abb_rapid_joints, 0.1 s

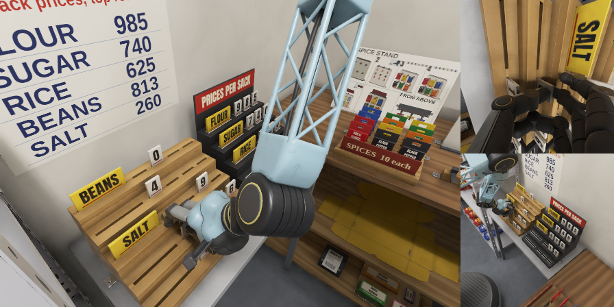R joints 43 65 39 132 26 -57 -44, 653 -84 889, 62 -17 -77, 74 -22 64, 0, tips 0 9 164, 30 51 178, 0 30 179, -30 -25 119. Torso joints 659. Camera 456 196 1364, 29 -74 -61, -93 -37 1
MoveAbsJ [42.9,65.2,39.2,132.4,25.6,-57.4,-43.5], vmax, fine, tool0;
g_MoveTo 0.0;
Set_thumb [0.0,8.5,163.7];
Set_index [30.3,50.6,178.0];
Set_middle [0.0,29.6,179.5];
Set_ring [-30.3,-25.3,119.2];
Set_torso [658.7];

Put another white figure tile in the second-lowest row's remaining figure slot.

MoveAbsJ [42.9,65.3,39.2,132.4,25.6,-57.3,-43.6], vmax, fine, tool0;
g_MoveTo 0.5;
Set_thumb [0.0,8.2,164.3];
Set_index [30.3,50.9,177.8];
Set_middle [0.0,26.1,178.4];
Set_ring [-30.3,-25.2,119.1];
